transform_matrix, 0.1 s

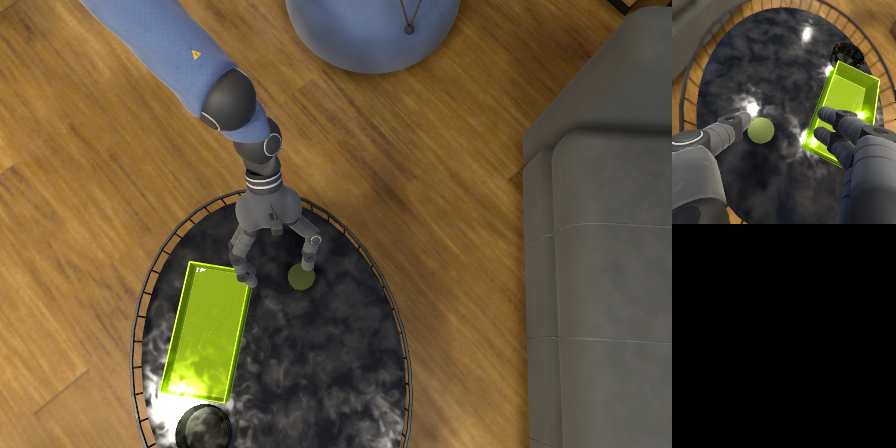R 971 -150 519, 65 11 -75, 29 -95 11, 86, tips 0 -55 176, 15 53 178, -15 53 178. Camera 1108 -35 1479, -23 -2 -97, -8 100 0
matrix: 0.703 0.290 0.650 0.971 0.287 -0.951 0.114 -0.150 0.651 0.106 -0.752 0.519; gripper: 0.086; thumb: 0.000 -0.055 0.176; index: 0.015 0.053 0.178; middle: -0.015 0.053 0.178

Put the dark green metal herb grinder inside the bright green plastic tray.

matrix: 0.722 0.221 0.656 0.954 0.241 -0.969 0.062 -0.131 0.649 0.113 -0.752 0.507; index: 0.015 0.054 0.178
